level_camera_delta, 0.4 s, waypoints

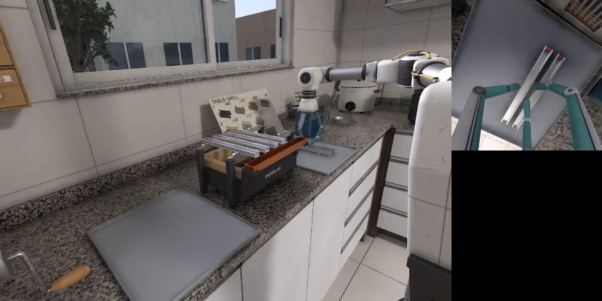R 353 375 1040, 0 100 0, 71 0 70, 36, tips 0 -24 199, 21 13 199, -21 13 200. Base. Camera 421, -2 35 94, 100 7 0

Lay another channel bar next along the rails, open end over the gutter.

R499518499500500501499t500500500i500500500m500500500 B500500500
